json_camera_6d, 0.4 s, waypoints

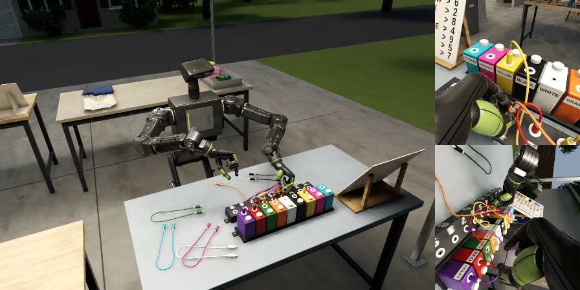R 63 128 1242, 42 89 -16, 83 -31 47, 13, tips 15 27 124, 15 67 125, 6 43 74, -10 40 66, -22 39 59. L 310 217 1370, -20 97 -13, -93 -14 35, 0, tips 16 -37 123, 16 -57 125, 6 -44 69, -9 -40 61, -20 -39 55. Base. Camera 935, -4 -87 -49
{"right": {"position": [0.063, 0.128, 1.242], "rotation": [-0.371, 0.334, 0.867, 0.827, -0.306, 0.472], "gripper": 0.013, "thumb": [0.015, 0.027, 0.124], "index": [0.015, 0.067, 0.125], "middle": [0.006, 0.043, 0.074], "ring": [-0.010, 0.040, 0.066], "little": [-0.022, 0.039, 0.059]}, "left": {"position": [0.310, 0.217, 1.370], "rotation": [-0.319, -0.190, -0.928, -0.927, -0.141, 0.347], "gripper": 0.000, "thumb": [0.016, -0.037, 0.123], "index": [0.016, -0.057, 0.125], "middle": [0.006, -0.044, 0.069], "ring": [-0.009, -0.040, 0.061], "little": [-0.020, -0.039, 0.055]}, "base": [0.000, 0.000, 0.000]}

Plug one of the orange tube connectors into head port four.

{"right": {"position": [0.064, 0.129, 1.242], "rotation": [-0.371, 0.333, 0.867, 0.827, -0.306, 0.472], "gripper": 0.013, "thumb": [0.015, 0.027, 0.124], "index": [0.015, 0.066, 0.125], "middle": [0.006, 0.044, 0.073], "ring": [-0.010, 0.040, 0.066], "little": [-0.021, 0.039, 0.059]}, "left": {"position": [0.310, 0.230, 1.378], "rotation": [-0.317, -0.177, -0.932, -0.928, -0.147, 0.343], "gripper": 0.000, "thumb": [0.020, -0.076, 0.101], "index": [0.024, -0.019, 0.101], "middle": [0.006, -0.044, 0.064], "ring": [-0.009, -0.041, 0.057], "little": [-0.021, -0.040, 0.052]}, "base": [0.000, 0.000, 0.000]}
